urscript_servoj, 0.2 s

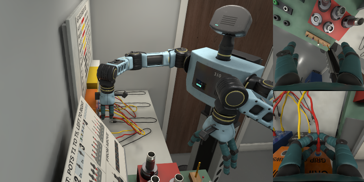R joints 85 32 -74 71 80 -100 -25, 578 -199 1069, 3 -1 -100, 46 89 0, 0, tips 19 -8 130, 19 8 129, -19 11 130, -19 -12 130. L joints 91 54 -65 97 -86 115 -46, 471 272 1175, 0 0 -100, 0 -100 0, 112, tips 19 66 131, 19 -66 131, -19 -66 131, -19 66 131. Torso joints 759. Base. Camera 952 484 1646, -54 -68 -49, -80 60 5
servoj([1.4822, 0.5602, -1.2874, 1.2463, 1.3937, -1.7532, -0.4416]) # right
rq_move(255) # right
set_thumb([0.019, -0.008, 0.130]) # right
set_index([0.019, 0.008, 0.129]) # right
set_middle([-0.019, 0.011, 0.130]) # right
set_ring([-0.019, -0.012, 0.130]) # right
servoj([1.5932, 0.9352, -1.1378, 1.6899, -1.4989, 2.0157, -0.7966]) # left
rq_move(0) # left
set_thumb([0.019, 0.066, 0.131]) # left
set_index([0.019, -0.066, 0.131]) # left
set_middle([-0.019, -0.066, 0.131]) # left
set_ring([-0.019, 0.066, 0.131]) # left
set_torso([0.759])
set_base([0.000, 0.000, 0.0000])

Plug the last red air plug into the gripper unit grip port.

servoj([1.4875, 0.5396, -1.2904, 1.1852, 1.3852, -1.7461, -0.4802]) # right
set_thumb([0.019, 0.005, 0.123]) # right
set_index([0.019, -0.011, 0.118]) # right
set_middle([-0.019, -0.014, 0.117]) # right
set_ring([-0.019, 0.013, 0.118]) # right
servoj([1.5934, 0.9268, -1.1409, 1.6786, -1.5031, 2.0154, -0.8003]) # left
set_base([0.000, 0.000, 0.0001])
